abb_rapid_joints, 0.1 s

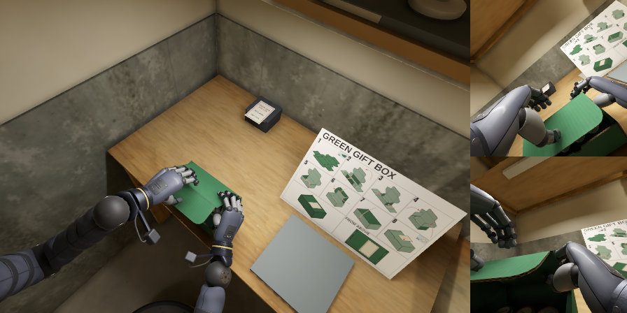R joints -8 -5 -11 102 -56 8 94, 548 -45 975, 72 64 -29, 62 -39 68, 3, tips 13 42 123, 21 58 125, 5 62 123, -12 65 121, -27 65 109. L joints 19 15 -36 129 1 -76 25, 501 35 1040, 41 -15 -90, -84 31 -44, 52, tips 15 -13 124, 21 -80 125, 4 -80 125, -13 -81 122, -27 -83 109. Torso joints 772. Base. Camera 242 -206 1714, 53 20 -83, 40 -92 3
T_ROB_R: MoveAbsJ [-8.1,-5.3,-10.8,101.7,-56.4,8.4,94.1], vmax, fine, tool0;
T_ROB_R: g_MoveTo 2.9;
T_ROB_R: Set_thumb [13.4,41.8,122.7];
T_ROB_R: Set_index [20.9,57.7,124.6];
T_ROB_R: Set_middle [4.9,61.5,123.3];
T_ROB_R: Set_ring [-12.1,65.3,120.8];
T_ROB_R: Set_little [-26.6,64.6,108.9];
T_ROB_L: MoveAbsJ [18.8,15.0,-35.6,129.3,0.7,-76.0,25.1], vmax, fine, tool0;
T_ROB_L: g_MoveTo 52.1;
T_ROB_L: Set_thumb [14.9,-13.1,124.3];
T_ROB_L: Set_index [20.9,-80.3,125.3];
T_ROB_L: Set_middle [4.2,-80.2,125.3];
T_ROB_L: Set_ring [-12.8,-81.1,121.9];
T_ROB_L: Set_little [-27.3,-82.9,109.3];
Set_torso [772.4];
Set_base [0.0,0.0,0.0];

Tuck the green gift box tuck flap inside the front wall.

T_ROB_R: MoveAbsJ [-7.8,-5.7,-10.5,101.1,-56.5,8.3,93.9], vmax, fine, tool0;
T_ROB_R: g_MoveTo 0.0;
T_ROB_R: Set_thumb [12.8,57.7,116.3];
T_ROB_R: Set_index [20.5,46.8,120.8];
T_ROB_R: Set_middle [5.0,50.8,117.6];
T_ROB_R: Set_ring [-11.5,59.2,119.0];
T_ROB_R: Set_little [-25.9,64.0,108.8];
T_ROB_L: MoveAbsJ [14.5,16.7,-36.1,126.6,-2.5,-65.7,26.1], vmax, fine, tool0;
T_ROB_L: g_MoveTo 46.6;
T_ROB_L: Set_thumb [14.9,-18.1,124.3];
T_ROB_L: Set_index [20.9,-78.7,125.3];
T_ROB_L: Set_middle [4.2,-78.6,125.3];
T_ROB_L: Set_ring [-12.8,-78.1,121.9];
T_ROB_L: Set_little [-27.3,-79.9,109.3];
